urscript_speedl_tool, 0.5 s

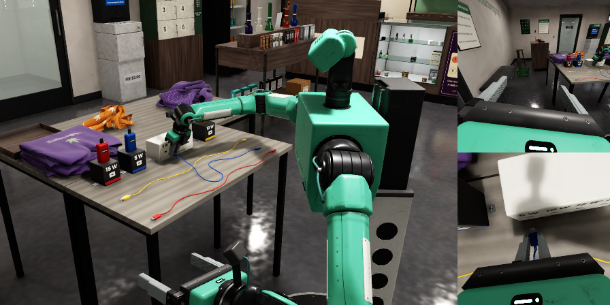R -240 721 1699, -30 92 24, 60 -1 80, 16. L -93 470 586, -77 7 64, 64 21 74, 110. Base. Camera 772, 0 39 92, 100 -1 0

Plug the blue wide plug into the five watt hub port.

speedl(in_tool([0.047, 0.002, 0.017, 0.00, 0.00, 0.00]), a=5) # right
rq_move(255) # right
speedl(in_tool([0.000, 0.000, 0.000, 0.00, 0.00, 0.00]), a=5) # left
rq_move(0) # left
set_base([0.000, 0.000, 0.000])
